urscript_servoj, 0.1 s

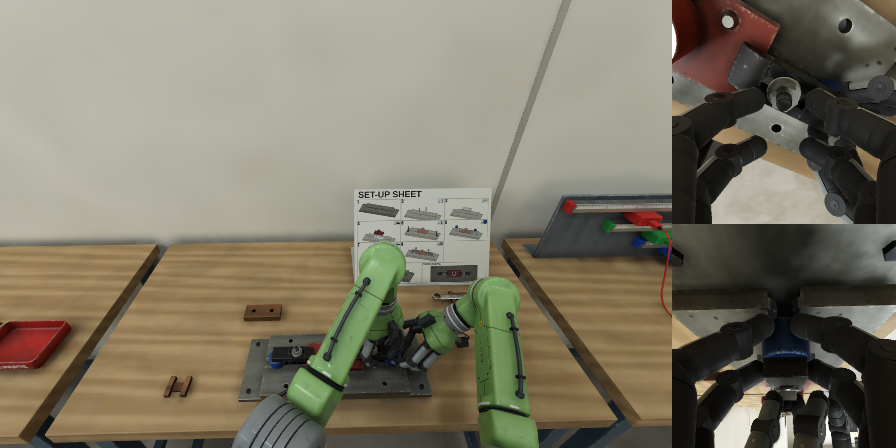R joints 16 -5 63 46 99 -143 -126, 519 -159 54, 0 65 -76, -100 0 0, 10, tips 18 -13 145, 18 12 144, -18 22 147, -18 -20 147. L joints -34 22 44 49 74 -159 -137, 502 -105 88, -6 -4 -100, 47 -88 0, 25, tips 19 21 146, 18 -20 147, -18 -19 146, -18 19 146. Torso joints 728. Base. Camera 122 -4 712, 81 -2 -58, -2 -100 0
servoj([0.2775, -0.0809, 1.0945, 0.7968, 1.7210, -2.5014, -2.2065]) # right
rq_move(235) # right
set_thumb([0.018, -0.013, 0.145]) # right
set_index([0.018, 0.012, 0.144]) # right
set_middle([-0.018, 0.022, 0.147]) # right
set_ring([-0.018, -0.020, 0.147]) # right
servoj([-0.5923, 0.3895, 0.7596, 0.8614, 1.2848, -2.7724, -2.3834]) # left
rq_move(204) # left
set_thumb([0.019, 0.021, 0.146]) # left
set_index([0.018, -0.020, 0.147]) # left
set_middle([-0.018, -0.019, 0.146]) # left
set_ring([-0.018, 0.019, 0.146]) # left
set_torso([0.728])
set_base([0.000, 0.000, 0.0000])

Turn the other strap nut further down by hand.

rq_move(255) # right
set_thumb([0.018, -0.001, 0.139]) # right
set_index([0.018, -0.005, 0.136]) # right
set_middle([-0.018, -0.004, 0.136]) # right
set_ring([-0.018, 0.005, 0.136]) # right
servoj([-0.5923, 0.3903, 0.7684, 0.8533, 1.2896, -2.7776, -2.3784]) # left
rq_move(203) # left
set_middle([-0.018, -0.021, 0.147]) # left
set_ring([-0.018, 0.020, 0.146]) # left
set_base([0.000, 0.000, 0.0003])
